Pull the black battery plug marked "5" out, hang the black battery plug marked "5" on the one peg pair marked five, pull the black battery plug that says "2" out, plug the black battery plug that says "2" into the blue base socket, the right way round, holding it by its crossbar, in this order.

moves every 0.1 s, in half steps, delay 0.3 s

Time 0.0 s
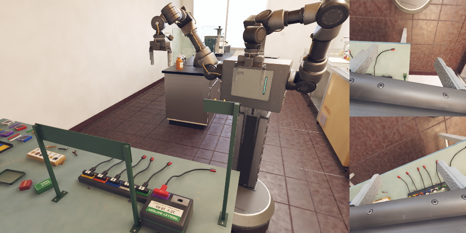C525 R480555541500600500584500446110e513492595 L589568488500600500584500447110e650491463

hold
B502500504
B506500514
B512500528
R500500491 L501502493 B518501542
B524501554
B528502563
R502500495 B530502569
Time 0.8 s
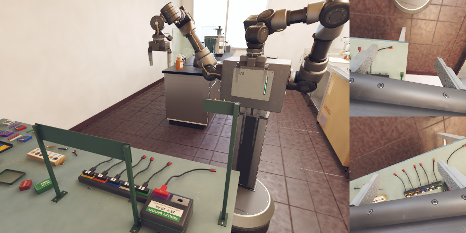C525 R479554527500600499588500453110e508492582 L592568482500600500588500453110e655491461

B531502573
B532502573
B531502570
B530502567
B526502558
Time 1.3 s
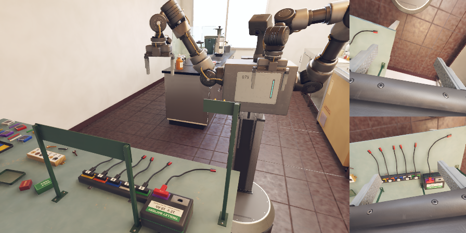C525 R486555474500600500597500477110e499492536 L606568460500600500597500478110e672491457

B521501548
B515501535
B510501522
R495498509
R496500506 L495498504
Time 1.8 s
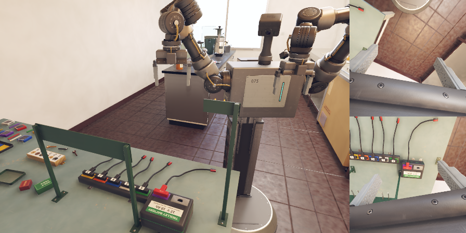C525 R500555435500600500600500498110e501492499 L621568446500600500600500498110e686491457

hold
R499500503
hold
hold
hold
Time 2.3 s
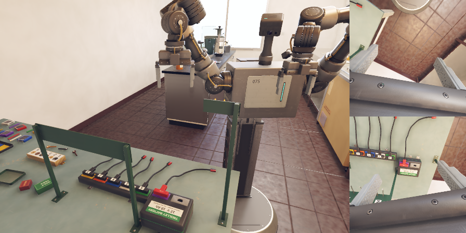C525 R501555434500600500600500499110e501492497 L621568446500600500600500499110e686491457

hold
hold
R500504500 L500504500
R502514499e500516500 L502516499e500516500
R502530499e502532499 L502530499e501532502
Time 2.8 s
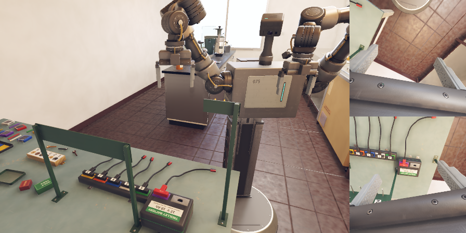C525 R501555434500600500600500499110e501492497 L621568446500600500600500499110e687491457

R500544500e500544500 L500544500e500544500
R498554501e492548502 L498552501e499548494
R498554501e492548502 L500554500e499548494
R500546500e498546501 L500546500e499544498
R502544499e500544500 L500544500e500544500
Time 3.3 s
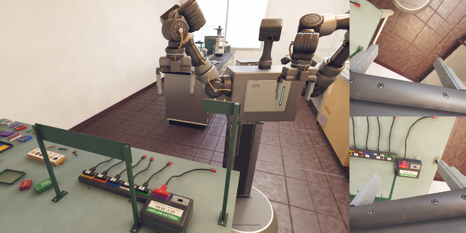C525 R501563434500600500600500499110e500500497 L621577446500600500600500499110e686499456

R503542501e500544500 L501542502e500544500
R501544502e500544500 L501544502e500544500
R500542500e500544500 L500542500e501542502
R500542500e500544500 L500542500e501542502
R500540500e502542499 L500540500e501542502
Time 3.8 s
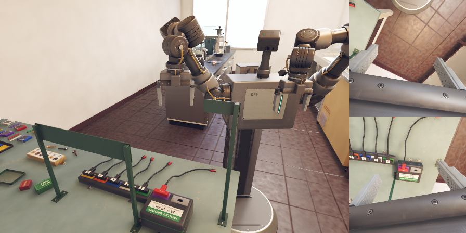C525 R501575434500600500600500499110e499512497 L621589446500600500600500499110e686511456

R500534500e509538500 L500534500e501540506
R500520500e511528499 L500522500e502530508
Re506512499
hold
hold
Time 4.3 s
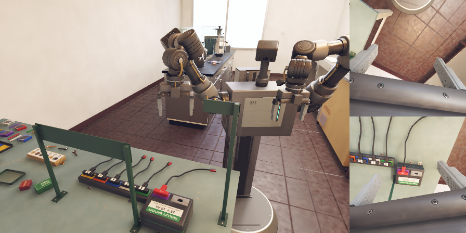C525 R501585433500600500600500499110e501522497 L621598446500600500600500499110e686521457

hold
hold
R489512501500502500460e497502504
R473526500500504500460e490504507 L503500501
R450544498498506501460e481512507
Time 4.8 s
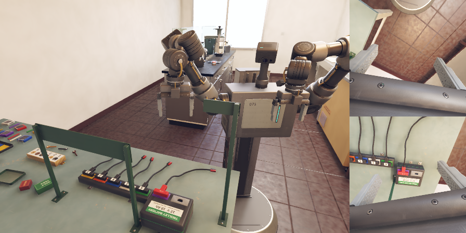C525 R501584433500600500600500499110e501522497 L621598446500600500600500499110e686521457

R432560498498510501468e470520506
R423570497498512501500e456532501
R420572497498512501500e447540497
R419574497498512501500e446546493
R419574497498512501500e449546491 L500500500
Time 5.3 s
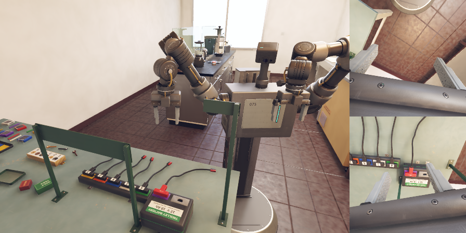C525 R488596433500600499600500492070e495526498 L621598446500600500600500499110e687521457

R419574497498512501500
R419574497498512501500
R416574497496512502500
R418572496496514502500
R419572497496512502500
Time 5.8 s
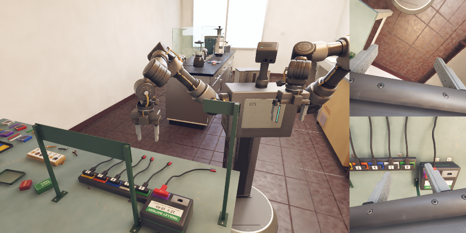C525 R467616432500600498598500482064e482538495 L621598446500600500600500499110e687521457

R419572497499512503500
R418572496499512503500
R420572495498512501500
R424572495498512501500
R429570492496510502500
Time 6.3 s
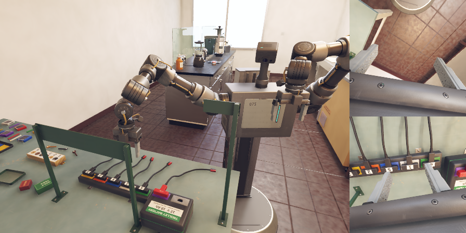C525 R446634431499600497596500471064e473551490 L621598446500600500600500499110e687521457

R446562484497508504500
R464554477
R481540476
R490528480
R497514488
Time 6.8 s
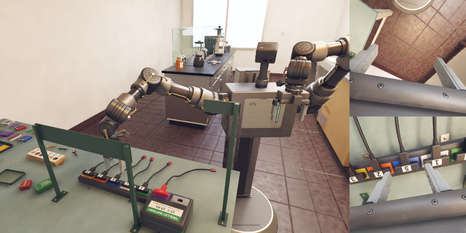C525 R430652428498600496593500464064e469563481 L621598446500600500600500499110e687521457

R498504496
hold
hold
hold
hold
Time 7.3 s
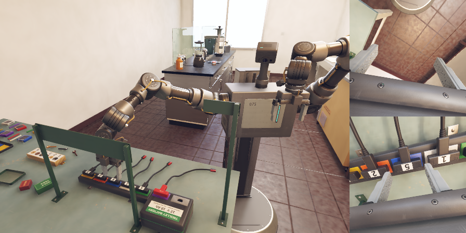C525 R429656426498600495593500464064e468566477 L621598446500600500600500499110e687521457

R501510502
R502522504
R502530504
R499530503
R499528503
R501524502
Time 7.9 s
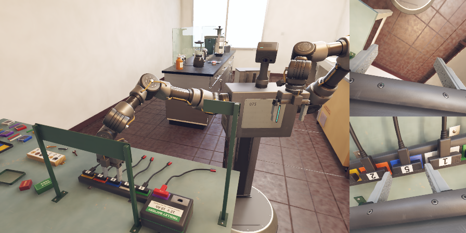C525 R429659426498600495593500464064e468568478 L621598446500600500600500499110e687521457

R502514499
hold
hold
R500498500500500500484
hold
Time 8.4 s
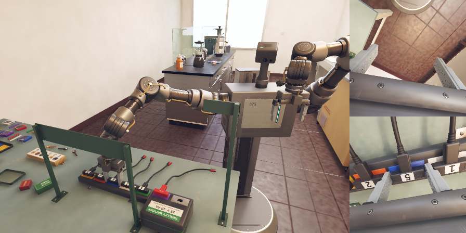C525 R429664426498600495593500464064e467571477 L621598446500600500600500499110e687521457

hold
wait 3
R501482502
R501464502
R502442499
R502424499495500503500
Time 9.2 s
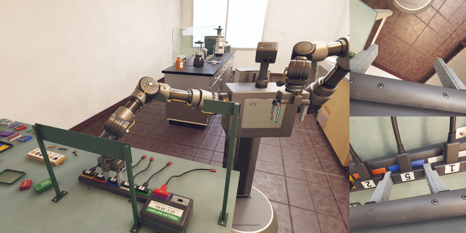C525 R429664426498600495593500464059e467571478 L621598446500600500600500499110e687521457

R504422500484500508500
R503434501474500510500e487476591
R500440500469500513500e486484607
R500436500464500513500e488490608
R505430497462500514500
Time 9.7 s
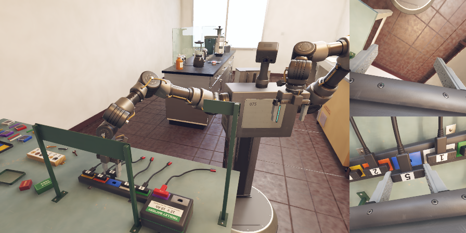C525 R429650426495599488593500464059e466564488 L622598446500600500600500499110e687521457

R508426498462500514500
R505428497462500514500
R502430499462500514500
R502428499461500515500
R504426500461500515500
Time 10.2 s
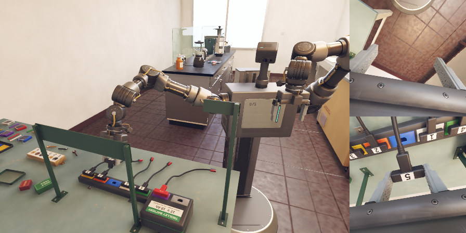C525 R430633426483589457593500464059e464564516 L621598446500600500600500499110e687521457

R506426499461500515500
R504426498463500516500
R504428498463500516500e514516560
R504428498461500515500e515520557
R506430499461500515500
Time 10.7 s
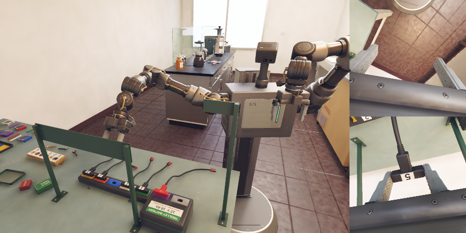C525 R431614426473566430593500464059e467568536 L621598446500600500600500499110e687521457

R509430496461500515500
R523438482462500514500
R536448469462500514500
R546462457467500514500
R548476457472500511500
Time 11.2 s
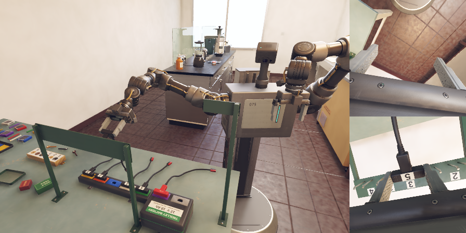C525 R432596425466534413593500463059e469575547 L621598446500600500600500499110e687521457

R541486465479500508500
R529492477487500506500
R513496489
R505498497498498501500
hold
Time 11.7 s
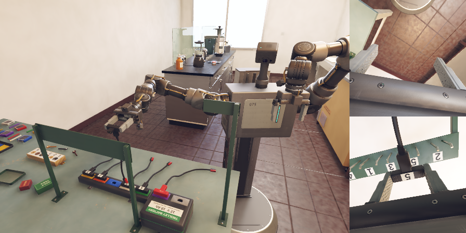C525 R443589415463509407593500463059e465583543 L621598446500600500600500499110e687521457

R500498500
hold
hold
hold
R495498485
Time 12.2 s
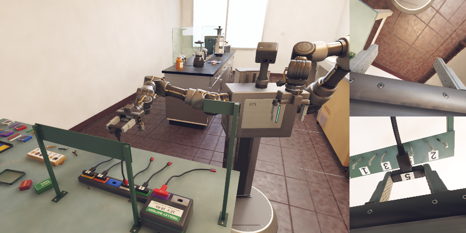C525 R444589415464507407593500464059e465584543 L621598446500600500600500499110e687521457

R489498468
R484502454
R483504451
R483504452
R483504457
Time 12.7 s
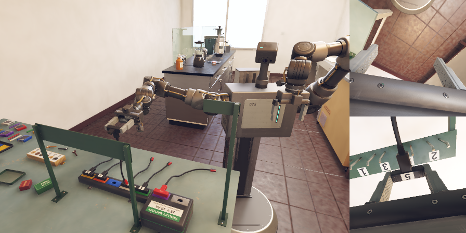C525 R442588410464507407593500464059e463585538 L621598446500600500600500499110e687521457

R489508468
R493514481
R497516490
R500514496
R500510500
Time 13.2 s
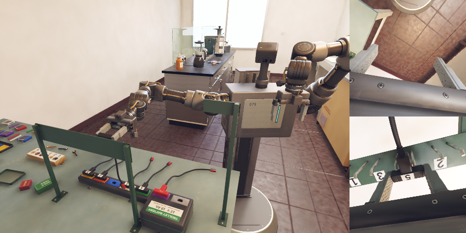C525 R438590399464508407593500464059e459588528 L621598446500600500600500499110e687521457

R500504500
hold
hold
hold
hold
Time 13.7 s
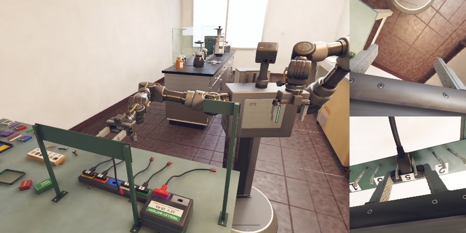C525 R438593399464507407593500464059e459589527 L621598446500600500600500499110e687521457

R500504500502500499510
R500504500502500499509
hold
R500500500500500500500
R502498504
